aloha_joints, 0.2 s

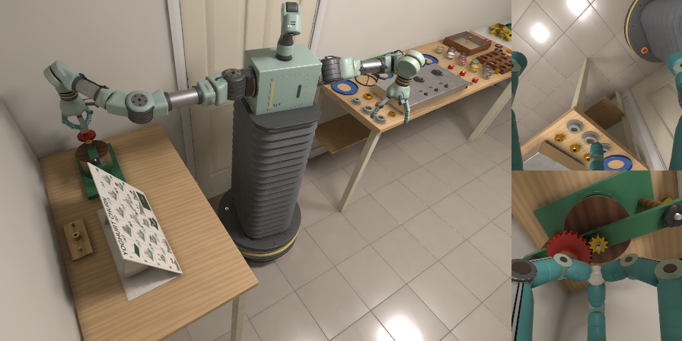R joints 87 75 72 55 51 137 41, -32 -805 249, -1 1 -100, 76 -65 -1, 11, tips 0 -15 132, 12 6 132, -10 6 132. L joints 132 97 -100 133 -137 155 -115, 240 440 287, 1 0 -100, 0 -100 0, 142, tips 0 82 147, 71 -41 147, -71 -41 147. Torso joints 430. Base. Camera 1095 -564 1113, -62 28 -73, 34 94 7
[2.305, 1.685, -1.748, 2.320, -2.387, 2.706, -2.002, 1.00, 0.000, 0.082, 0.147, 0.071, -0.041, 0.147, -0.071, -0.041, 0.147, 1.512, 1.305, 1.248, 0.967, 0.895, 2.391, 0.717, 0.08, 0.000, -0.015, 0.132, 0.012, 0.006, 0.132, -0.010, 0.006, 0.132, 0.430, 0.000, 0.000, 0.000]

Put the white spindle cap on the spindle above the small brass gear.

[2.305, 1.684, -1.748, 2.320, -2.387, 2.706, -2.002, 1.00, 0.000, 0.082, 0.147, 0.071, -0.041, 0.147, -0.071, -0.041, 0.147, 1.408, 1.287, 1.432, 0.978, 0.971, 2.243, 0.951, 0.00, 0.000, -0.010, 0.129, 0.004, 0.002, 0.126, -0.002, 0.002, 0.126, 0.430, 0.000, 0.000, 0.000]
